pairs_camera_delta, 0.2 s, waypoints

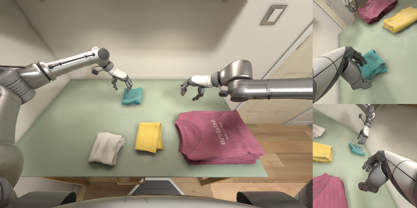R 174 -44 581, -14 57 81, -81 -54 24, 45, tips 14 20 134, 24 82 135, 6 82 135, -11 83 132. L -226 -97 717, -14 65 74, -99 -8 -12, 57, tips 13 -14 134, 25 -87 136, 7 -88 135, -11 -88 132. Base. Head 0 49. Camera 1327, 0 -66 -76

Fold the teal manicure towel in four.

R: position x=+0 y=+0 z=+0 grip=+1 thumb thumb_x=+0 thumb_y=+0 thumb_z=+0 index index_x=+0 index_y=+0 index_z=+0 middle middle_x=+0 middle_y=+0 middle_z=+0 ring ring_x=+0 ring_y=+0 ring_z=+0 | L: position x=+37 y=-4 z=+2 rotation rx=+0.1 ry=+0.1 rz=+0.0 grip=+1 thumb thumb_x=+0 thumb_y=+1 thumb_z=+0 index index_x=+0 index_y=-1 index_z=+0 middle middle_x=+0 middle_y=+0 middle_z=+0 ring ring_x=+0 ring_y=+0 ring_z=+0 | base forward=+0 left=+0 turn_left=+0.0 | head pan=-0.1 tilt=+0.0
